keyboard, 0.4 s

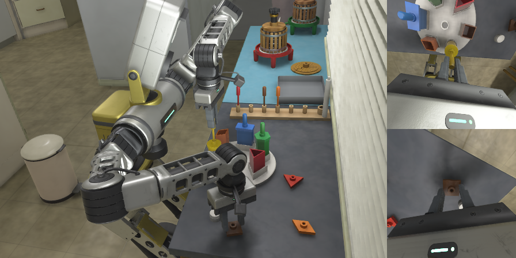R 30 734 657, -1 100 -1, -93 -1 -38, 35. L -1 584 913, 1 100 -1, -39 0 -92, 13. Base. Camera 765, -5 55 83, 100 10 0

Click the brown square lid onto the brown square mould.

R> f2 x27 L> f40 x4
